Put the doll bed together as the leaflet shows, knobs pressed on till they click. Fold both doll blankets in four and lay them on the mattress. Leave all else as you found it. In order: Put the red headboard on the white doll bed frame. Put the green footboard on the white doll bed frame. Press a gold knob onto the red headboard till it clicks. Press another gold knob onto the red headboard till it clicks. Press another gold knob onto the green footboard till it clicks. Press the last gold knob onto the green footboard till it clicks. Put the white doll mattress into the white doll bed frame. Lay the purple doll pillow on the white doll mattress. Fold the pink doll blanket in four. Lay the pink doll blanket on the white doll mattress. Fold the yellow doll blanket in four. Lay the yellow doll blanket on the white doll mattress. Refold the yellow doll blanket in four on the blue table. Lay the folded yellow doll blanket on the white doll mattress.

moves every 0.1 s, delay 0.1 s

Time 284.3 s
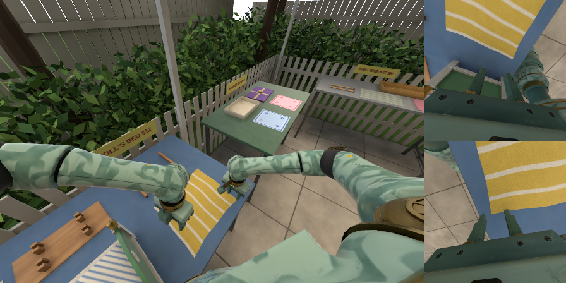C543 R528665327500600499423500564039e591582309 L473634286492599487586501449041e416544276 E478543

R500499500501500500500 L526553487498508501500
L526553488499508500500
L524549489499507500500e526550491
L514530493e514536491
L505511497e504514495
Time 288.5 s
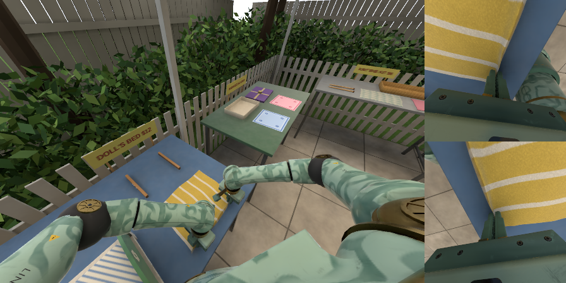C543 R524677325500600501424500565003e585588308 L488676281487598486576500435003e437583271 E478543

R500503501
hold
hold
R500487500 L499487499
R501472500 L500472499
R502464499 L503464497
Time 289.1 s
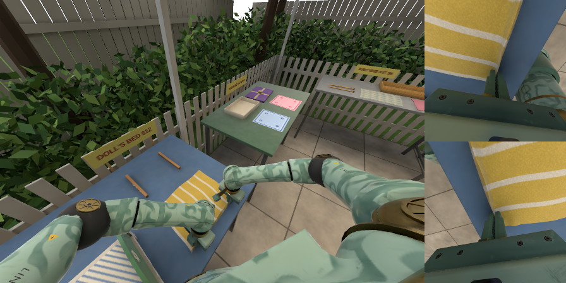C543 R524675325500600500424500565003e586587308 L488674281487598485575500434003e436582271 E478543

R504463497e513479507 L505464494
R505463496 L506464493
R505464496 L506464494
R506465496 L506465494
R505467497 L506468494
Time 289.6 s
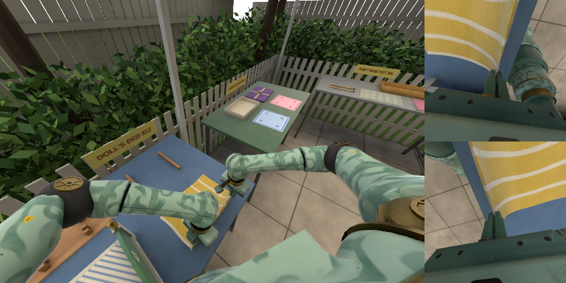C543 R526655323500600501424499565003e593577311 L490655278487598486575500434003e433569276 E478543

R503478498 L504480496
R502491499 L501492498
hold
L500500499
hold
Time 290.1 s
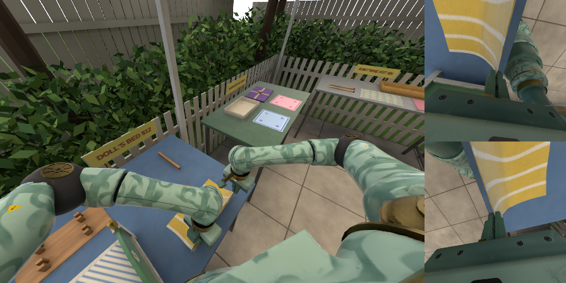C543 R527646322500600500424500565003e596573312 L492645277487598485575500434003e433562278 E478543

R500499500
hold
hold
R488507510 L489507509
R477515519 L478515519
R471517523 L472519524
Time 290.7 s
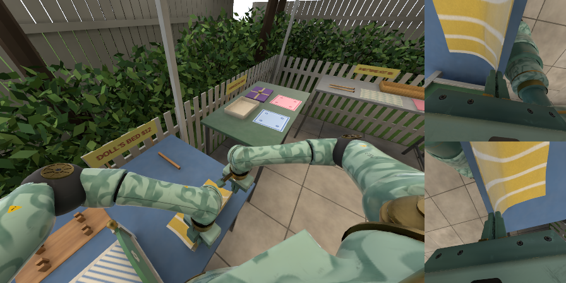C543 R525647324500600500424500565003e593574313 L490647279487598485575500434003e431563278 E478543

R471517523500500500500 L472518524
R472518522 L474518523
R474520520 L475520521
R476523518 L477524519
R477527516 L480528516
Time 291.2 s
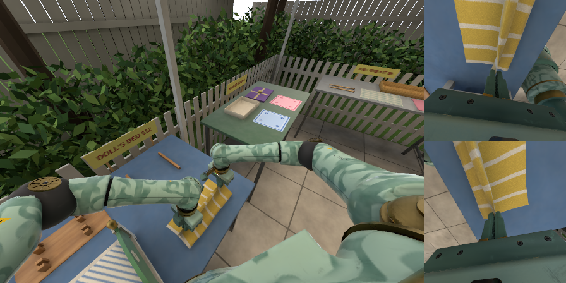C543 R510657336501600499424501565002e575581316 L476657291487598485575500434003e424569274 E478543

R481529513 L483529513
R486528510 L486527510
R490524507 L490523507
R492519505 L493517505
R495511503 L497509503
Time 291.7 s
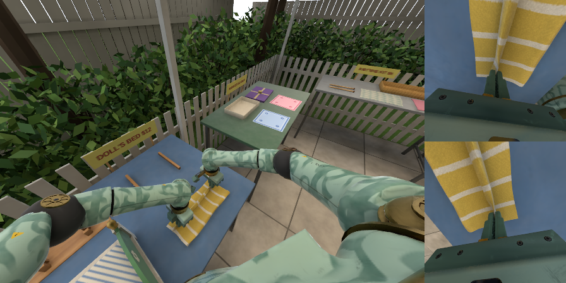C543 R501672343501600499424501565002e560588314 L467672298487598484575500434003e425579270 E478543

L500503500
hold
hold
hold
R498500501500500500517 L497500502500500500517
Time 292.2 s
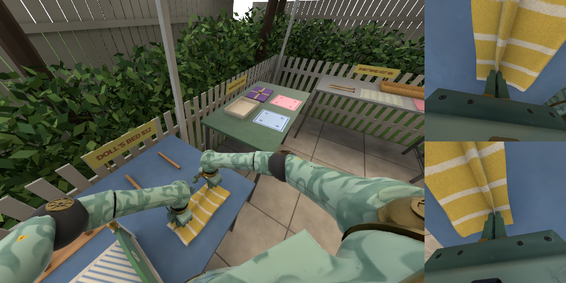C543 R500675344500600500424500565003e557589313 L467675298487598485575500434003e426581269 E478543

R495501504500500500523 L494501505500500500523
R487501509 L487501510
R479498514500500500504 L480499514500500500504
R478491515 L478493515
R482484512 L482485513
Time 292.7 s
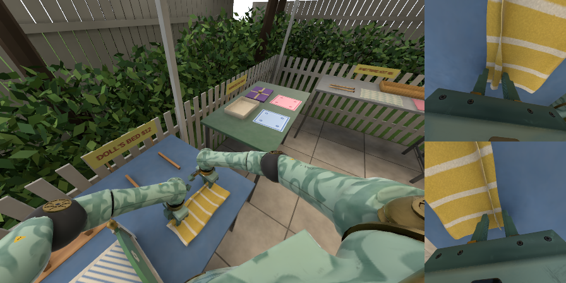C543 R494675348500600500424500565029e549589312 L461675303487598485575500434030e424581269 E478543

R491473504501502500500 L492474506501502499500
R499466494501506501505 L500467500501505497504
R504475482500515501500 L504475498500513494500
R505488473499525502504e526497504 L506489497500522490504
R505495469499529502500 L506498497501526488500
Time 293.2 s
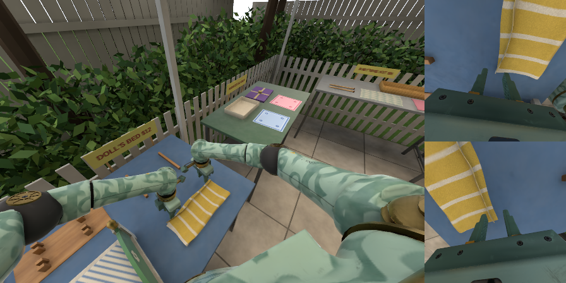C543 R490663349499600501429499570034e552585316 L457663306489599487571498430034e416573269 E478543

R505497467500530502503 L506500496501526488503
R506498465500530502500 L506500496501526488500
R506498464499529502504 L507500496501526488504e490504492
R505498465499529502500 L507500496501526488500
R505499465499530502504 L506500496501526488503
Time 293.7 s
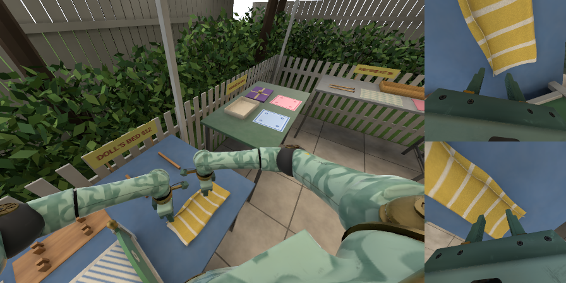C543 R493661331496600502476497597046e564586315 L460662304505599490529489405045e409576265 E478543

R506498465499530502500 L506500495501526488500
R506498465499529502504 L507500494502526487504
R504498466499529502500 L507500494502527487500
R501499466499529502500 L506500495501527488503
R491501464500523502500 L505499495501526488500
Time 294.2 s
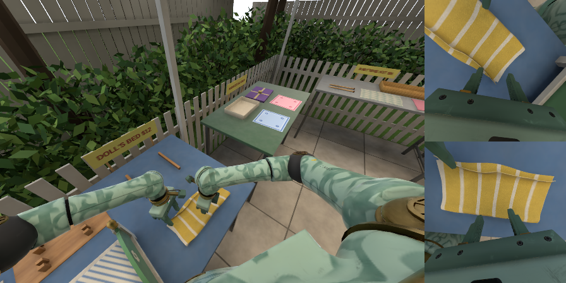C543 R496659311493600504536499593053e570590311 L464662302524596485472492404052e406580260 E478543

R480504460500516501500 L505499496501524489500
R469507458500508500500 L502500497501515493500
R465508462500503500500
R476505476 L500499499
R491501491 L501499499500500500500
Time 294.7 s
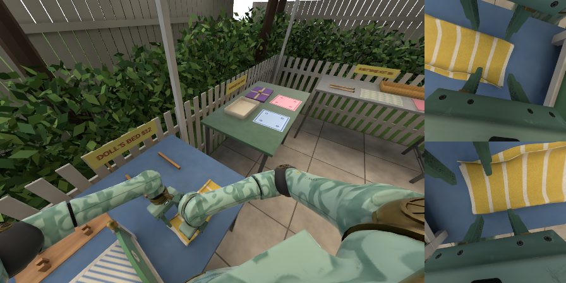C543 R484662290492600506559499580053e557599305 L466662300532592477441500419055e408583259 E478543

hold
hold
L500500500
hold
hold
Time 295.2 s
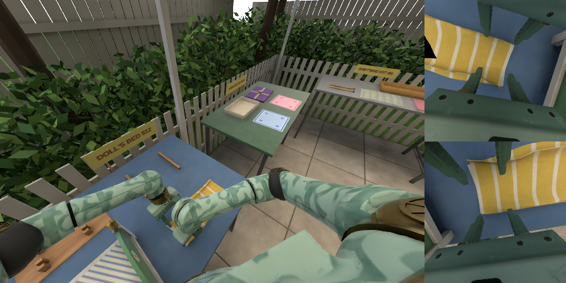C543 R482663288492600506559500580053e555600304 L466662300532592477441500419055e408583259 E478543

hold
hold
R496513501500504500500 L497513503500504500500
R492526502500507500500 L495526506500507500500
R494528501500505500500 L496529504500505500500
R498524500 L498525502
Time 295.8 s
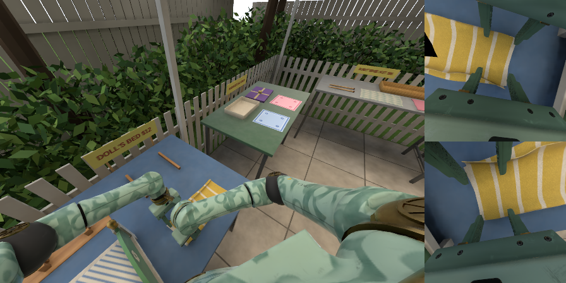C543 R480668288493600506563500577053e553602302 L465668301530592475437500422055e412586260 E478543

R500518500 L499518500
R500512500 L500512500
R500506500 L500506500
hold
hold
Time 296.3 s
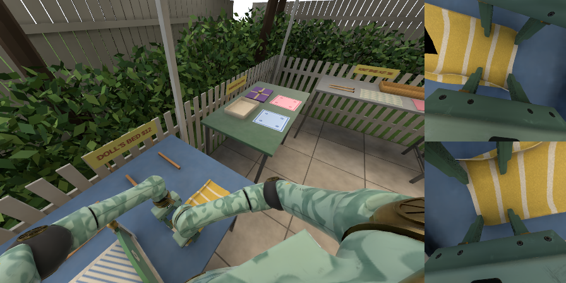C543 R479676289492600506565500576053e552604299 L464676302530592475436500423055e417590260 E478543

R501504500500500500491 L500504499500501500489
L500504500
R501504501501500499490 L500503500500500500490
R502503502501500499490 L500503500500500501490
R503503503501500499490 L501503501500500501490
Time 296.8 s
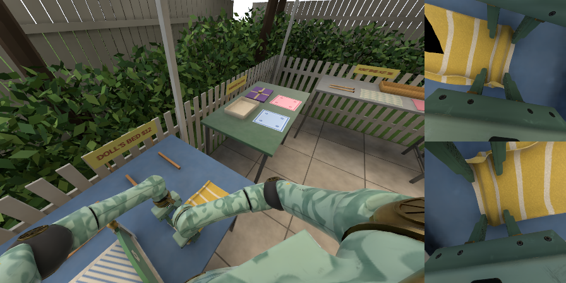C543 R479676289492600506564501576036e552604299 L464675302530592475435501424037e418590260 E478543

R503504503501501499490 L501503501500500500490
R502504503501501499490 L501503500500500500490
R502504502501500499490 L500503500500500500490
R503504503501500500491 L500503500500500500491
R503504503501500500492 L501503500500500500492
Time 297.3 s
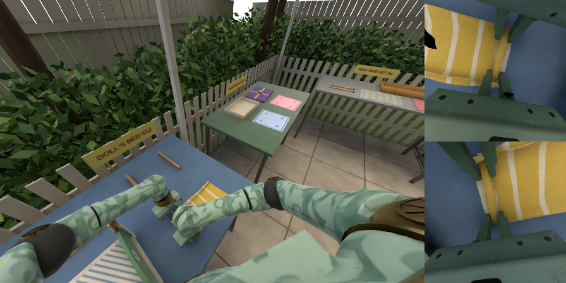C543 R479676289492599506565500576012e552604299 L465675303530592475435500424012e419590260 E478543

R503504502500500499494 L501503501500500500494
R503503502500500499494 L500503500500500500494
R503503502501500499495 L500503500500500501494
R503503502501500499495
R502501501500500499495 L499501499
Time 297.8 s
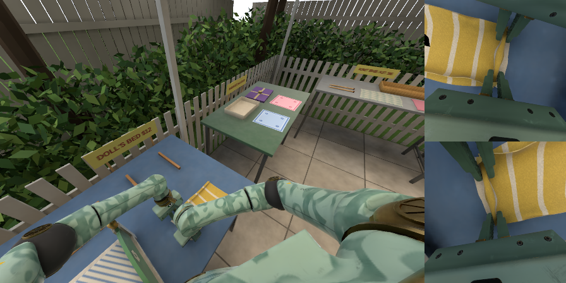C543 R480676290492599507565500576009e553604299 L465675303530592475435500424011e419590261 E478543

R501494500 L498493498
R500484499 L498484498e485489501
R499478498 L498478498500500500500
R499479497 L497478498
R500487498 L498486499
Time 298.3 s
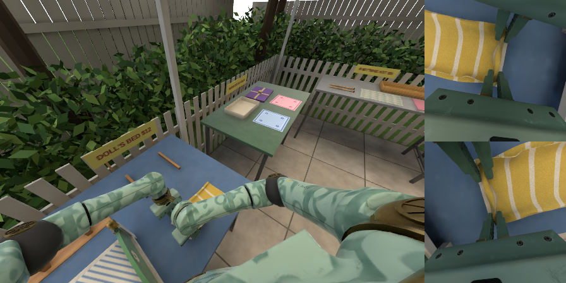C543 R480669289492599507565500576008e553603301 L465668302530592475435500424010e414587260 E478543

L498495499
hold
hold
hold
R505482505 L504481507
R510464511e511482519 L509462513
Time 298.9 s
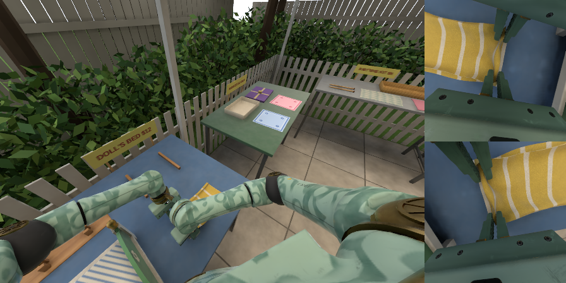C543 R479667289492600506565500576008e553602302 L465666302530592475435500424010e412585260 E478543

R513457514 L512455516
R514457514 L512455515500500500500
R513455514 L512454515
R513453514 L512452515
R513452515 L513451516
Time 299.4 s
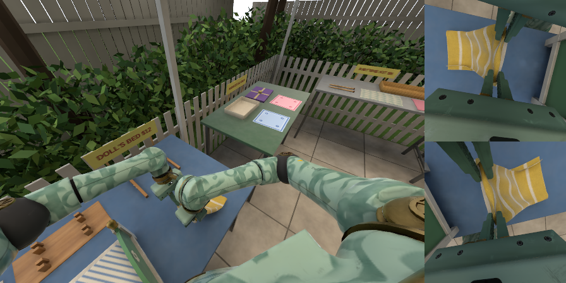C543 R486642297492599507565500576008e559591312 L471642310530592475435501424010e412574267 E478543

R514452515 L513449516e508469515
R512450514 L511448515e508466514
R509449512500499499500 L508447512500498500500e505466511
R505450510500491499500 L501448506500491500500
R502451508499483499500 L494449499500483500500
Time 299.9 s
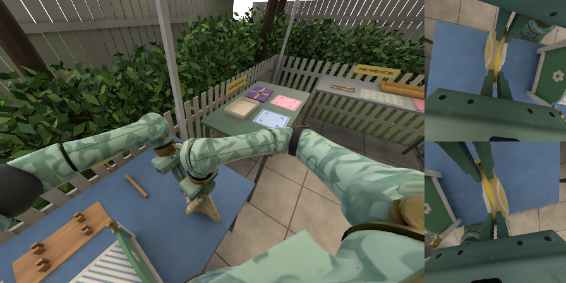C543 R492615304492599507563500578008e564572322 L477615317531592476437501422010e415558274 E478543

R497451506499478500500e496471508 L488450493500478500500
R493452504500476500500e492473507 L484450489499476500500
R490453503500476499500e485471506 L482451487499475500500
R487452502500476499500 L481451486499475500500
R482451501500476500500 L478449485499476500500
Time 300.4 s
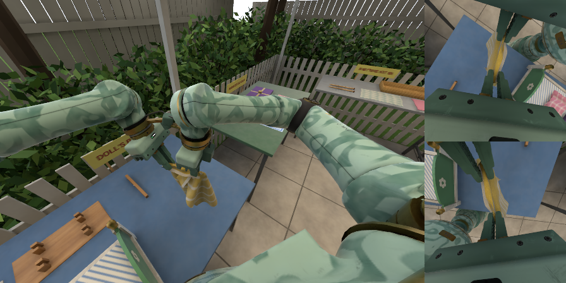C543 R489588307490599503525500597004e561555327 L470588312538592491475501403010e400540267 E478543

R478449499500477500500 L475447484499477500500
R474449498500478500490e468468498 L472447482499478500500
R470449498500478500500e467468495 L470448481499478500500
R468450497500478500500e467459490 L470448481499478500500e489481477
R470453497500480500500e471458487 L472451482499479500500e487469462
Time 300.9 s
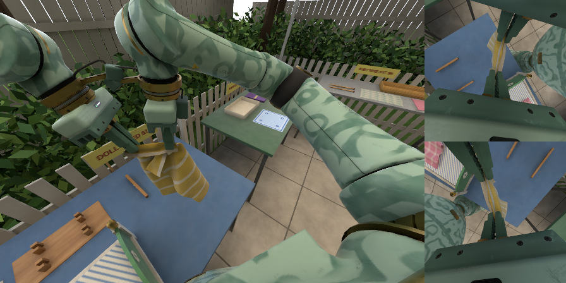C543 R475561307490600498481500598004e546536327 L456560304539592508518500402004e386522249 E478543

R482471498500488501500e482476491 L482471488500487500500
R495490499501496501500e495493497 L494489494
L500499500
hold
hold
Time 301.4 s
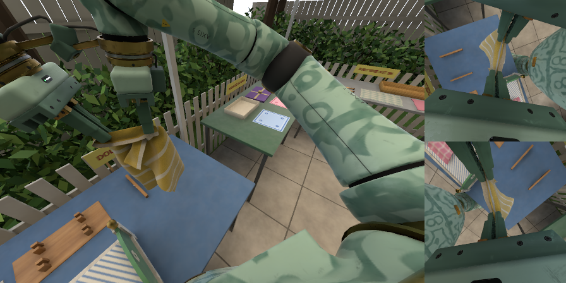C543 R469550306490599497466500594004e538524323 L450550300537592513533500406004e383514238 E478543

B499500501
B495501509
B488502522
B480503536
B472504548
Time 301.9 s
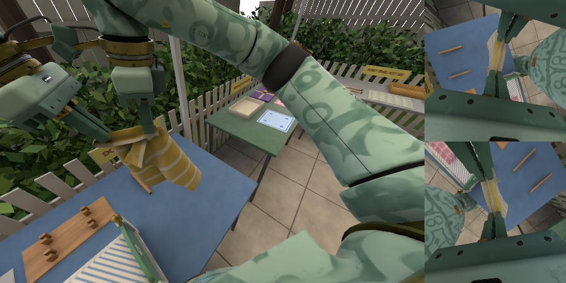C543 R469551306490599496467500594004e539524322 L450550300537592513533500406004e383514240 E478543

B466505559
B461505567
B458505571
B458505572
B459505571
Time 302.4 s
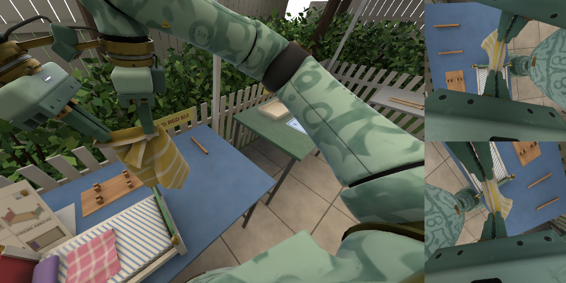C543 R469551306490599497467500594004e541524324 L450550300537592513533500406004e383514244 E478543

B462505566
B467504557
B473504546
B481503534
B489502519
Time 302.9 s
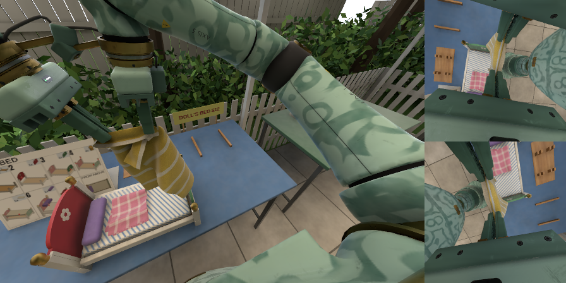C543 R469550306490599497467500594004e539524324 L450550300537592513533500406004e383514242 E478543

hold
L500500502
hold
hold
hold
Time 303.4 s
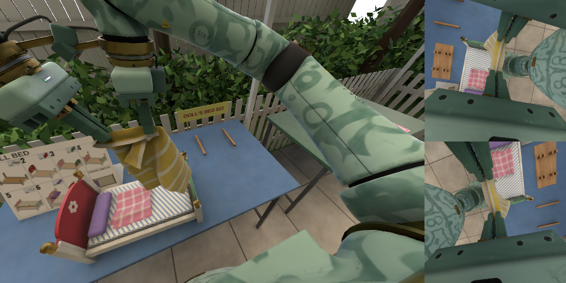C543 R469551306490599497467500594004e538524323 L450550300537592513533500406004e383514238 E478543

hold
hold
R500500500500500500500 L500500500
hold
E503502
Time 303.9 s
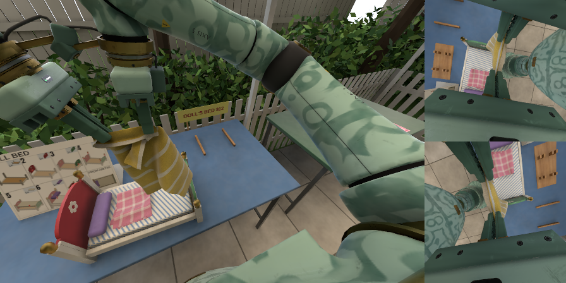C543 R468550306490599497466500594004e538524323 L450550300537592513533500406004e383514239 E478543

R501500500 E521509
E549522
E577534
E590540
E581535
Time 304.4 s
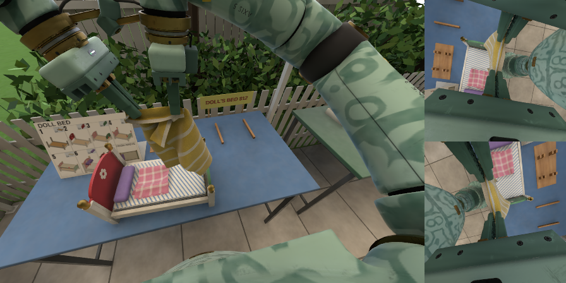C549 R487548313490599499488500599004e558522314 L467548310539592505512500401004e389511265 E491548

E554523
hold
hold
hold
hold
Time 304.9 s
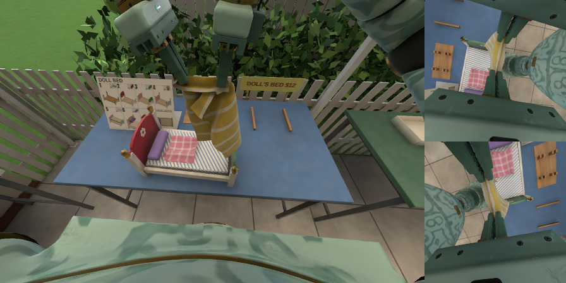C555 R507546315490599501512500599004e577520300 L488545318539592495488500401004e401509292 E504554

hold
hold
hold
hold
hold
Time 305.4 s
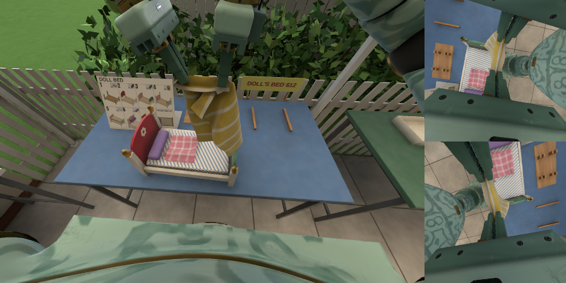C555 R507546315490599501512500599004e577520300 L488545318539592495488500401004e401509292 E504554

hold
hold
hold
R499519488497499500500 L499519488497500500500
R498539476493499501500 L498539476493499501500
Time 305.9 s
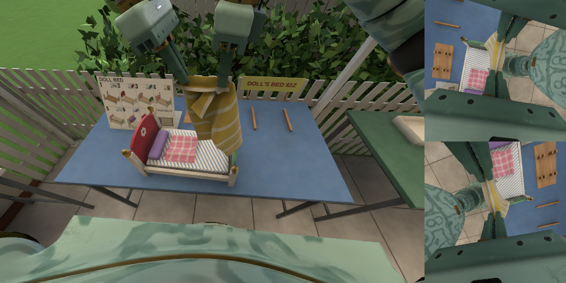C555 R507547315490599501512500599004e577520300 L488546317539592495488500401004e401509292 E504554

R497547472492499501500e505540505 L497547471492499501500
R497546473492499501500e505540503 L496547471492499501500
R497546473492499501500e503540501 L496547471492499501500
R497546473492499501500 L497547472492499501500
R498547479494499501500 L497547478494500501500
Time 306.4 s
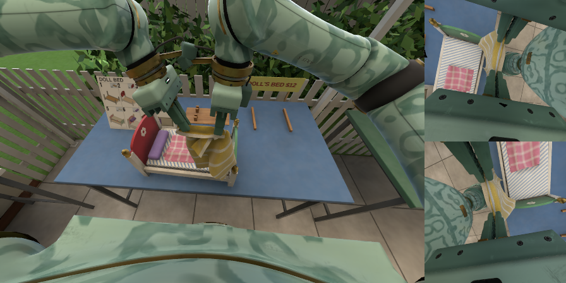C555 R506572300488598486510515598004e580539301 L487572302538591483490485402004e396520293 E504554

R499546487496499501500 L498546486496500501500
R500544495e500540492 L499545494
R501542503e500539490 L500543502
R503535515502500499500e499530491 L501536514502500500500
R504527527504500499500 L502527526504500500500
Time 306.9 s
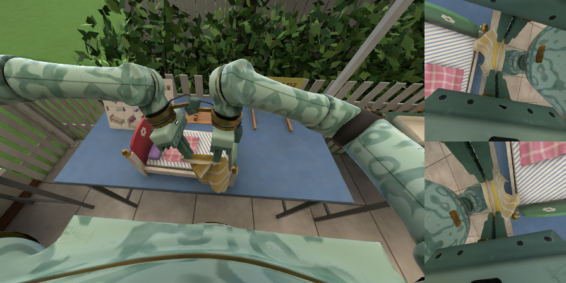C555 R506597297487597481509520598004e581561298 L487596299537590478490480402004e395534295 E504554

R505517536506500499500 L504517535506500500500
R506509541507500499500 L505509541507500499500e510502507
R506505544507500499500 L504506543507500499500e511502507
R506504544507500499500 L504505543507499500500
R506504542507500499500 L504505542506499500500
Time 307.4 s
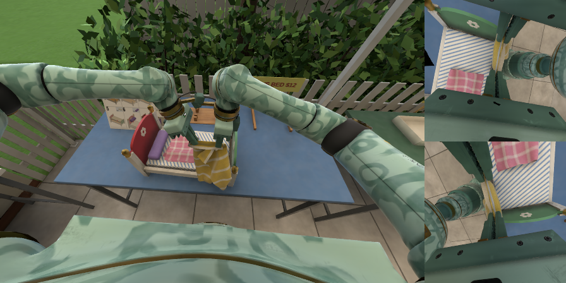C555 R508604317489599491509510599004e579568296 L489604319538591487490490401004e400540299 E504554

R506505541506500499500e488506500 L504505541505500500500
R506505540504500499500e485505500 L504505540504500499500
R506504539503500500500 L504505540504500499500
R506505540504500500500 L504506539
R506507539504500499500 L504508538503499500500
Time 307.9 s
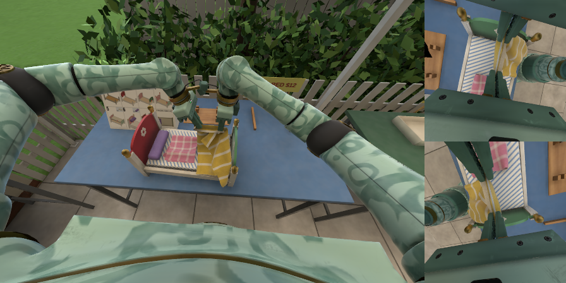C555 R510607337489599497509504599004e572570296 L491607339540592493490497401004e409544303 E504554

R506511535505500499500 L504512535505499500500
R505514532507500499500 L503514533507500500500
R505517529508500499500 L502517529508500500500
R505517526508500499500 L502518525508499500500
R504510516506500499500 L501512516
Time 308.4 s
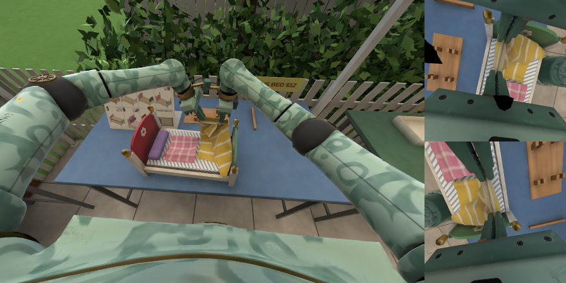C555 R512615355490599505509496599004e563569297 L493614357540592500490505401004e420550307 E504554

R502502506 L500504506503500500500
R502499502
hold
L499499501
hold
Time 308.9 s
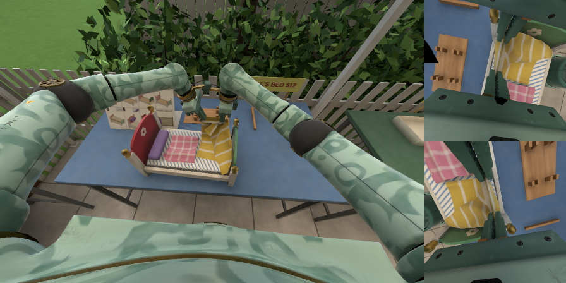C555 R512618360491599510509491599004e561570297 L494617361540591505490510401004e422553307 E504554

hold
R501498500
R501499497 L499500497499500500500
R502503484495500500500 L500504484495500501500e497497500
R503509471490500501500 L501509471491500501500
R502517468492500501500 L500517468493500501500
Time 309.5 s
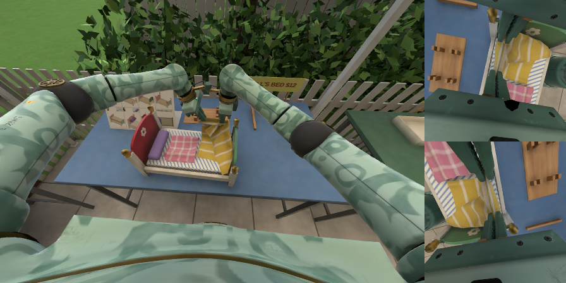C555 R513619357490599508509493599004e563571296 L494618358540592502490506401004e422552307 E504554

R500525470 L498525469
R499529472 L496529471
R498529474 L495531473
R499529479 L496530478
R500528484 L497528483
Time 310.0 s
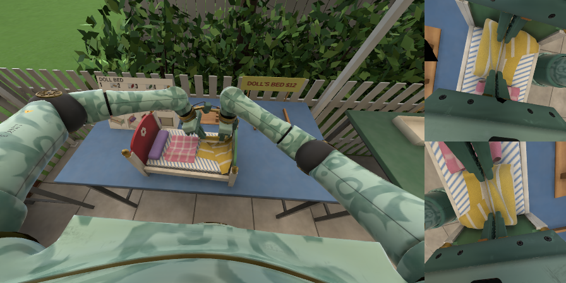C555 R512632341489599501509500600004e569582290 L493632343540592496490500401004e416558304 E504554

R500525491 L498526490
R501522496 L498523496e505509499
R502519501 L499519501e507508500
R502515504501500499512 L500515503500500501512
R502509501 L499509501
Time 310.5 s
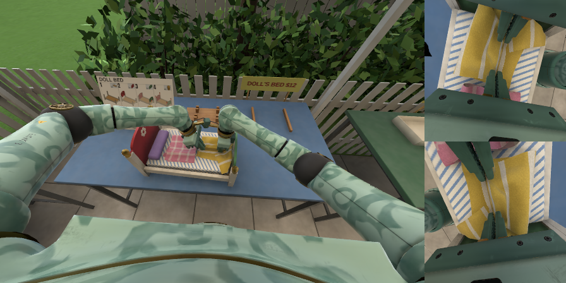C555 R511645336489599500509501600004e568588285 L493645338540592496490500401004e417565302 E504554

R501503497500500500512 L499502498500499500511
R500501495 L500500495
R499501494500500500512 L500500493500500500511
R499501494 L499500493
R500500494500500500510 L499500493500500500511
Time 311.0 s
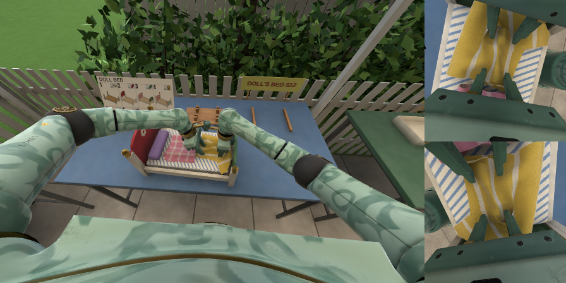C555 R512648335490599501509500600038e569590284 L492647337539592496490500400038e416566301 E504554

R500500493 L499500493
R500500494499500500511 L500500493500500500511
R500500494 L500500493
R499500494 L500500494
hold
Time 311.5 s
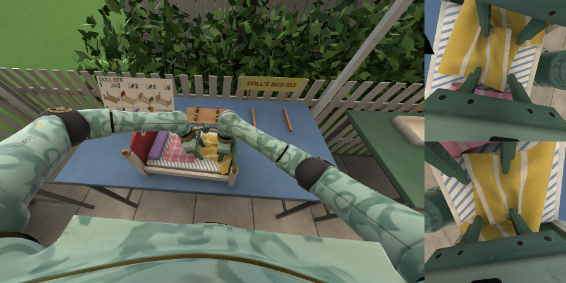C555 R511648332490599501509500600060e570591283 L492647334539592496490500400060e414566301 E504554

R500497498500501500500 L500497498
R500483499 L500483499
R500468500 L500469499
R500462501 L500463499
R500465500 L500466499
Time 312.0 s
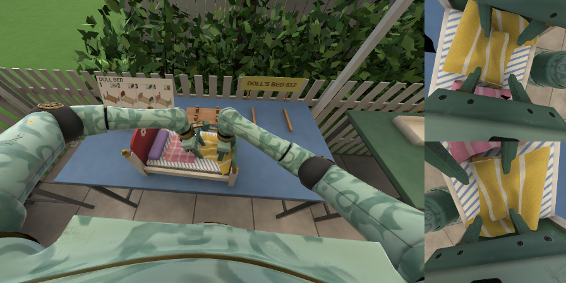C555 R511643330490599501510500600060e572589284 L492642332539592496490500400060e412562301 E504554

R500478500 L501478500
R500491500
L501498500
R500499500
L500499499
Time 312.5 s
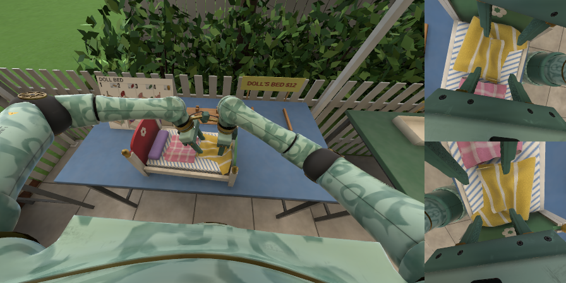C555 R511631330490599501510500600060e574585287 L492631332539592496490500400060e410556302 E504554

hold
hold
R504507483501494489486 L478490493498489504500e483484495
R509515466503487477472 L457480486496478508497e465471487
R509517460504485473500 L449477482496476509500e463470483
R508515463503486475500 L450478482496477509500
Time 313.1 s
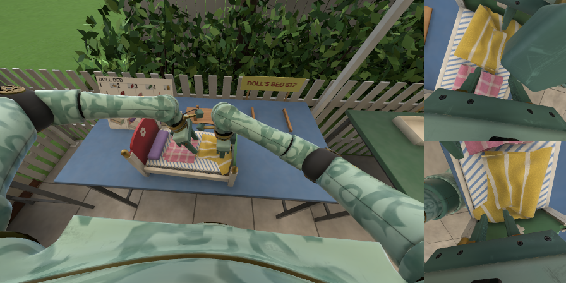C555 R513635323506600503500497600032e572585287 L483626329535594500507497400057e402550298 E504554

R506510478501492484500 L451477483495477508500
R503503492500497493500 L449477483495477508496
L447476482495477509500
L447476481495478509500
R500500499 L449477481495478509500
